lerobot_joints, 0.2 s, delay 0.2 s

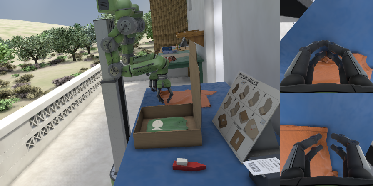R joints 3 -52 46 106 137 124 -46, 272 -210 54, 0 -1 -100, -100 0 0, 22, tips 18 -19 147, 18 19 147, -18 19 147, -18 -19 147. L joints -42 -55 39 114 42 -121 -46, 197 91 49, 0 0 -100, 64 77 0, 0, tips 19 0 146, 18 -9 147, -18 -7 148, -18 8 148. Torso joints 776. Base. Camera 337 -1742 544, -14 95 -26, 99 12 -12
{"right_j1.pos": 3.2, "right_j2.pos": -52.4, "right_j3.pos": 46.2, "right_j4.pos": 105.9, "right_j5.pos": 136.6, "right_j6.pos": 123.7, "right_j7.pos": -46.4, "right_grip.pos": 18, "right_thumb_x.pos": 18.3, "right_thumb_y.pos": -18.9, "right_thumb_z.pos": 146.7, "right_index_x.pos": 18.4, "right_index_y.pos": 19.2, "right_index_z.pos": 146.8, "right_middle_x.pos": -18.4, "right_middle_y.pos": 19.0, "right_middle_z.pos": 146.6, "right_ring_x.pos": -18.4, "right_ring_y.pos": -18.8, "right_ring_z.pos": 146.7, "left_j1.pos": -42.4, "left_j2.pos": -54.6, "left_j3.pos": 38.5, "left_j4.pos": 114.1, "left_j5.pos": 41.6, "left_j6.pos": -121.4, "left_j7.pos": -45.6, "left_grip.pos": 0, "left_thumb_x.pos": 18.8, "left_thumb_y.pos": 0.1, "left_thumb_z.pos": 146.3, "left_index_x.pos": 18.4, "left_index_y.pos": -8.8, "left_index_z.pos": 147.4, "left_middle_x.pos": -18.4, "left_middle_y.pos": -7.0, "left_middle_z.pos": 148.4, "left_ring_x.pos": -18.4, "left_ring_y.pos": 8.4, "left_ring_z.pos": 148.1, "t1.pos": 775.7, "forward.pos": 0.0, "left.pos": 0.0, "turn_left.pos": 0.0}

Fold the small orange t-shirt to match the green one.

{"right_j1.pos": 2.9, "right_j2.pos": -52.1, "right_j3.pos": 46.8, "right_j4.pos": 106.4, "right_j5.pos": 135.2, "right_j6.pos": 126.1, "right_j7.pos": -47.5, "right_grip.pos": 17, "right_thumb_x.pos": 18.3, "right_thumb_y.pos": -19.4, "right_thumb_z.pos": 146.5, "right_index_x.pos": 18.4, "right_index_y.pos": 19.5, "right_index_z.pos": 146.9, "right_middle_x.pos": -18.4, "right_middle_y.pos": 19.2, "right_middle_z.pos": 146.6, "right_ring_x.pos": -18.4, "right_ring_y.pos": -18.9, "right_ring_z.pos": 147.0, "left_j1.pos": -42.4, "left_j2.pos": -54.6, "left_j3.pos": 38.5, "left_j4.pos": 114.0, "left_j5.pos": 41.6, "left_j6.pos": -121.3, "left_j7.pos": -45.6, "left_grip.pos": 0, "left_thumb_x.pos": 19.0, "left_thumb_y.pos": -27.0, "left_thumb_z.pos": 127.6, "left_index_x.pos": 18.4, "left_index_y.pos": 32.1, "left_index_z.pos": 118.5, "left_middle_x.pos": -18.4, "left_middle_y.pos": 35.9, "left_middle_z.pos": 116.8, "left_ring_x.pos": -18.4, "left_ring_y.pos": -33.3, "left_ring_z.pos": 117.7, "t1.pos": 776.0, "forward.pos": 0.0, "left.pos": 0.0, "turn_left.pos": 0.0}
